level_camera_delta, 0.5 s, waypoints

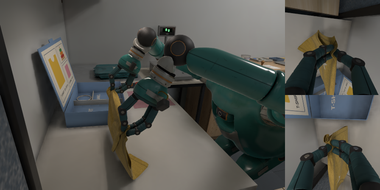R -98 275 677, -50 85 -14, 82 52 23, 0, tips 0 -10 145, 12 5 146, -12 6 146. L -27 274 404, -50 86 -13, -83 -51 -22, 0, tips 0 9 145, 12 -4 146, -12 -4 146. Base. Camera 1243, 2 40 92, 100 -4 0

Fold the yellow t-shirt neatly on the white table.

R478461495496500514500t500531479i500477487m500475486 L478460494497500514500t500470481i500523487m500523487
